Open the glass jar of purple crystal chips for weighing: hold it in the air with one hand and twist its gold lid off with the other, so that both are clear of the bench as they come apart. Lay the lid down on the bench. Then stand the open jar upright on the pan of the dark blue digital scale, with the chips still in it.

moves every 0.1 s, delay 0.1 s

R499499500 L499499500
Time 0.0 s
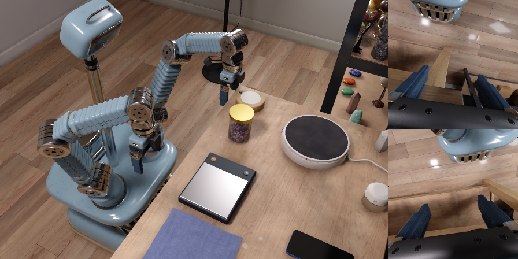C545 R465731445500600500545500589094e396711450 L535731524500600500545500589094e484712571

R499496500 L499496500
R499491500e501492500 L499490500e500492500
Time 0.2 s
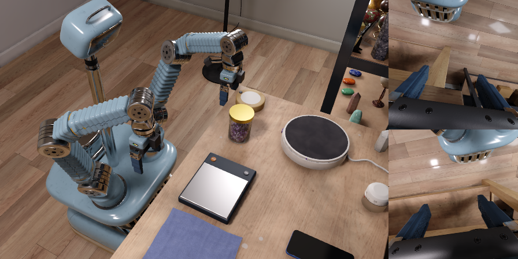C545 R465731445500600500545500589094e396711450 L535731524500600500545500589094e484712571

R500482501e500483500 L500482501e500483500
R500475501e501476500 L499475501e500476500
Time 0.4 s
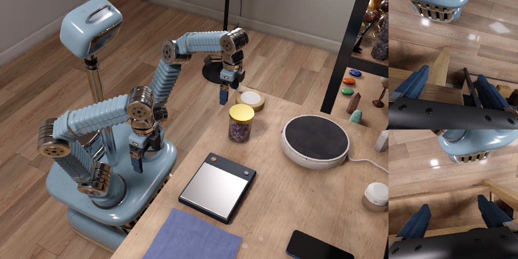C545 R465729445500600500545500589094e396711450 L535729524500600500545500589094e484712570

R499470501e503476500 L499470501e502476497
R499472500e502477500 L499471500e502477497
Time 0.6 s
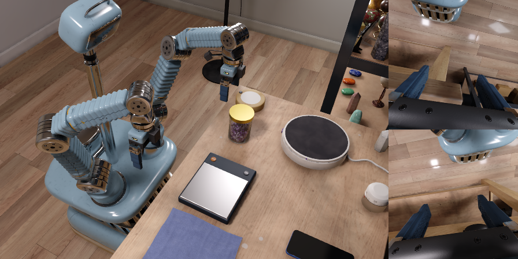C545 R465724445500600500545500589094e396706450 L535724524500600500545500589094e484707570

R499473500e502477500 L500474500e501477498
R499475501e501477500 L500475500e501477500
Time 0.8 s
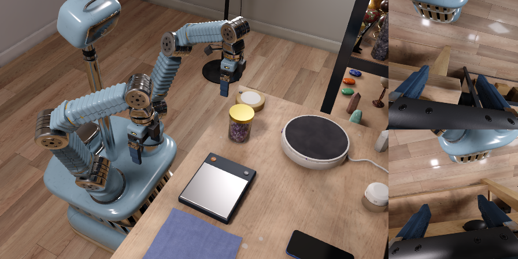C545 R465719445500600500546500589094e397701450 L535719524500600500545500589094e484703570

R499475501e500477500 L499475500e500477500
R500476501e500477500 L499476501e500477500
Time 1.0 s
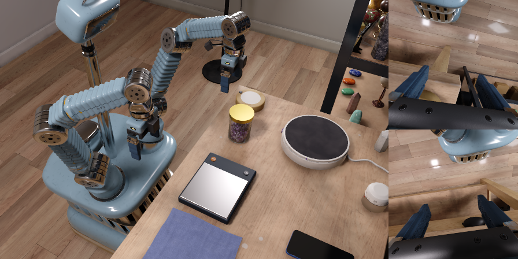C545 R465714445500600500545500589094e397697450 L535714524500600500546500589094e484698570

R500477500e500477500 L499477501e500477501
R499480500e498477500 L499480501e499477503
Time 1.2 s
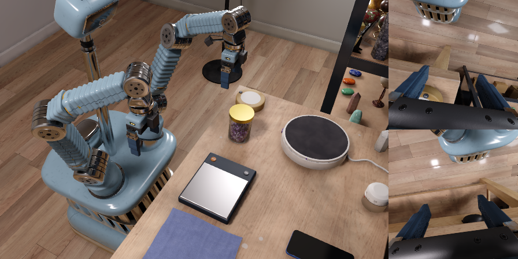C545 R466709445500600500545500589094e397692450 L535710524500600500545500589094e484694570

R499487500e496482500 L499486500e498480504
R499494501
